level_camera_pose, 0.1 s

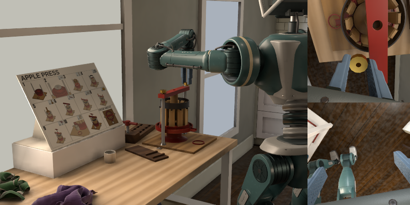R 682 326 2001, -1 100 0, 94 1 33, 110. L 151 321 1931, 1 100 -2, -62 2 78, 28. Base. Camera 601, 0 21 98, 100 0 0
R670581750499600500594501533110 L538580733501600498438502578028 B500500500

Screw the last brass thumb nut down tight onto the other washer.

L538577745501600500425501566000
